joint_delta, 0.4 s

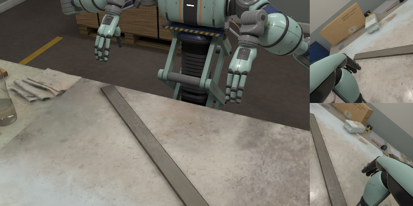R joints 89 51 -65 129 67 -99 71, 477 -181 210, 0 0 -100, 100 0 0, 96, tips 15 -12 123, 21 106 124, 4 106 125, -13 107 122. L joints 65 56 -36 114 60 -99 40, 544 308 205, 0 1 -100, -100 0 0, 96, tips 15 12 123, 21 -106 124, 4 -106 125, -13 -107 122. Torso joints 302. Camera 1480 489 845, -72 -36 -60, -42 91 -4

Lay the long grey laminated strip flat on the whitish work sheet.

R486450468472446474565487t500509501i500491501m500487500r500486500 L467473479462474565452500
